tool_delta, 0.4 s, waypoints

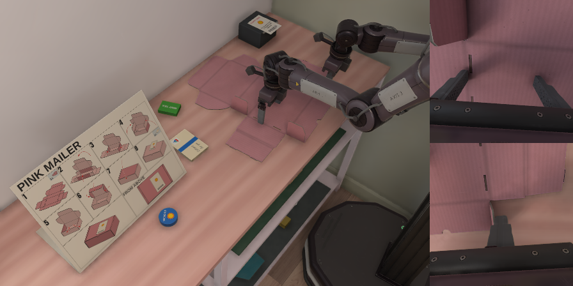R 400 1007 1123, -7 100 6, 56 -1 83, 0. L 192 1061 1030, -1 100 0, 57 0 82, 109. Base. Camera 1076, 0 77 64, 100 0 0

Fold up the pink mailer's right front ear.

R501450520502500500501 L497500512505499499501 B500500500
